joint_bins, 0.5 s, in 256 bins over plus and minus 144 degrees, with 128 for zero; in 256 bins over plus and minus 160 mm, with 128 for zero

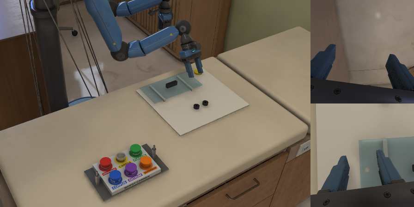R joints 13 14 106 -25 -100 -134, 527 -415 849, 19 -47 -86, -93 -38 0, 52. L joints -18 22 93 0 -115 18, 529 67 816, 0 0 -100, 0 100 0, 94. Torso joints 598. Base. Camera -170 -1821 1925, 26 73 -63, 95 -30 4

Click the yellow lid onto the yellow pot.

120 132 121 127 129 133 141 128 128 128 128 128 128 255 128 128 128 128
